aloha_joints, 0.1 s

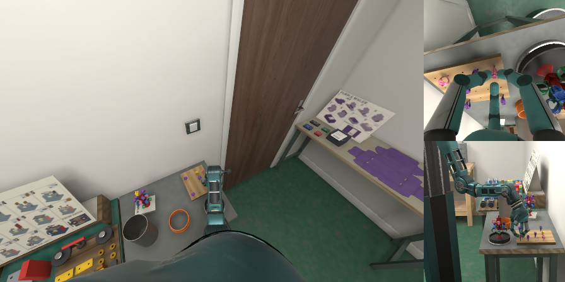R joints -21 15 81 -3 -60 -160, 487 175 55, -10 14 -99, -99 -8 9, 15, tips 0 -14 153, 12 7 154, -17 10 152. Torso joints 835. Base. Head 20 47. Camera 105 27 880, 64 23 -73, 34 -94 0
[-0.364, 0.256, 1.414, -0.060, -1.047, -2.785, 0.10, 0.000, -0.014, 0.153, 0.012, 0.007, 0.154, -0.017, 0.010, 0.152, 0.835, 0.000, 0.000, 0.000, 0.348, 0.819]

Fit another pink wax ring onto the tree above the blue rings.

[-0.364, 0.255, 1.475, -0.058, -1.107, -2.789, 0.00, 0.000, -0.011, 0.152, 0.009, 0.005, 0.153, -0.017, 0.010, 0.152, 0.835, 0.000, 0.000, 0.000, 0.350, 0.820]
